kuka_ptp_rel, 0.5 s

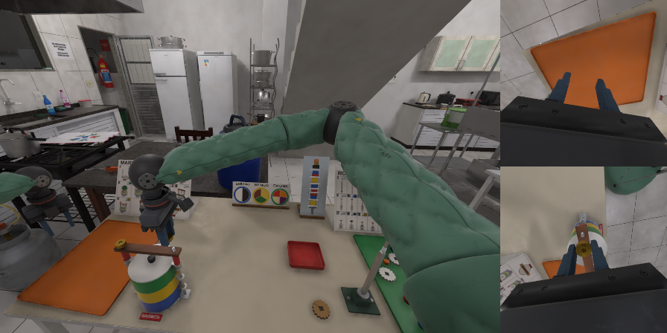R joints 103 17 -100 115 -81 79 -159, 583 128 286, -1 0 -100, -96 26 1, 27. L joints 95 64 -104 87 92 -80 -115, 819 558 181, -1 0 -100, 66 -75 0, 48. Torso joints 702. Base. Camera 154 -14 711, 87 -20 -46, -22 -98 1

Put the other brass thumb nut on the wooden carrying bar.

R: PTP_REL {A1 -1.51, A2 0.64, A3 -1.28, A4 0.89, A5 -2.20, A6 -0.97, A7 0.40}
R: GRIP(0.0)
